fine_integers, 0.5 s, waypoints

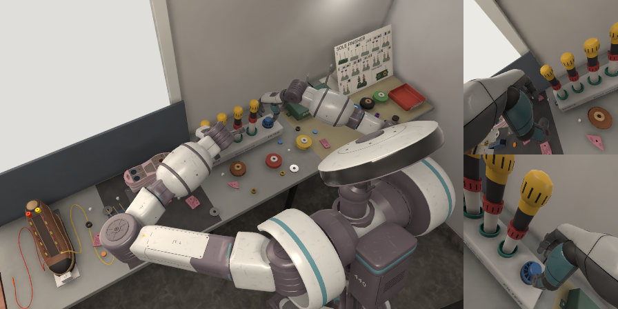R 797 -281 121, 1 0 -100, 95 30 1, 56, tips 21 20 153, 34 96 154, 9 96 154. L 658 123 262, 0 0 -100, -100 -10 0, 35, tips 24 -20 139, 23 -96 141, 9 -54 93. Base. Camera -109 476 1403, 50 -30 -81, -51 -86 1
79654,-28099,12088,18547,25300,45,5582,2107,1998,15331,3373,9621,15441,882,9620,15408,65809,12275,26244,23255,-21089,74,3479,2355,-2006,13930,2317,-9612,14126,888,-5438,9260,0,0,0

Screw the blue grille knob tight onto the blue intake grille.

78762,-28330,9923,16900,26547,-41,4365,2118,2745,15333,3373,8983,15443,880,9097,15407,65790,12225,26240,23256,-21091,66,3497,2351,-2000,13929,2272,-9646,14118,889,-5479,9225,12,7,0
